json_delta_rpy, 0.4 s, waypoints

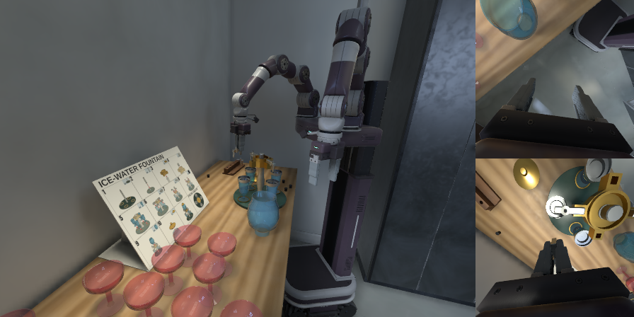R 484 37 241, 1 -1 -100, -56 83 -1, 11. L 269 436 242, 1 1 -100, -94 -34 -1, 73. Base. Camera 622 1030 507, -12 -95 -30, -99 12 1

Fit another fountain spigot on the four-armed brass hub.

{"right": {"position": {"x": -17.5, "y": 55.5, "z": 9.4}, "rotation": {"roll": 0.4, "pitch": 0.1, "yaw": -12.6}, "grip": 0.00}, "left": {"position": {"x": -0.2, "y": -0.1, "z": 0.1}}, "base": {"forward": -0.1, "left": -0.6, "turn_left": 0.0}}
